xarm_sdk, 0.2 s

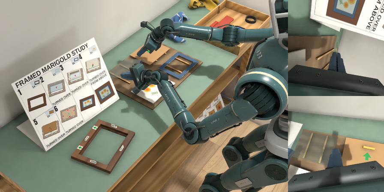R 700 -68 877, 54 20 -82, 34 -94 0, 0. L 677 106 867, 91 -8 -41, 41 -4 91, 1. Base. Camera -117 1327 2073, 36 -64 -67, -85 -52 4
right.set_servo_cartesian([699.8, -67.5, 876.7, -179.7, -35.1, 19.7])
right.set_gripper_position(0)
left.set_servo_cartesian([676.6, 106.0, 866.5, 114.2, -0.2, 84.9])
left.set_gripper_position(8)
base.move(0.0, 0.0, 0.0)

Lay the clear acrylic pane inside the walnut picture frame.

right.set_servo_cartesian([699.8, -67.5, 876.6, -179.7, -35.1, 19.7])
left.set_servo_cartesian([672.3, 107.3, 869.1, 114.2, -0.1, 85.0])
left.set_gripper_position(3)
base.move(-0.1, 0.1, 0.0)
